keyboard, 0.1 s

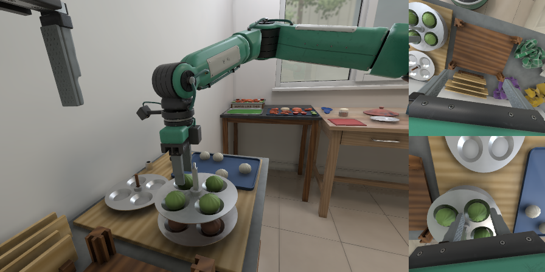R -60 219 402, 0 100 0, 20 0 98, 52. L -157 12 144, 0 100 0, -27 0 -96, 110. Base. Camera 1164, -2 31 95, 100 5 0

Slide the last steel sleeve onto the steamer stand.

R> a11 r8 w9 j2
